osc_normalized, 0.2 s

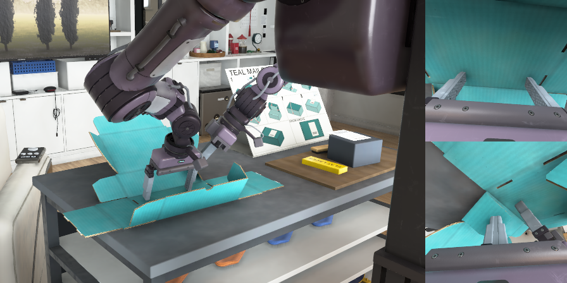R 567 -88 63, 37 53 -77, -82 57 0, 0. L 542 28 17, 35 -3 -94, 8 100 0, 109. Base. Camera -388 679 462, 73 -62 -27, -64 -77 2

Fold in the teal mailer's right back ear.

[-0.037, -0.160, 0.036, 0.000, 0.000, 0.000, 1.00, -0.002, -0.002, 0.001, 0.000, 0.000, 0.000, -0.99, 0.000, 0.000, 0.000]
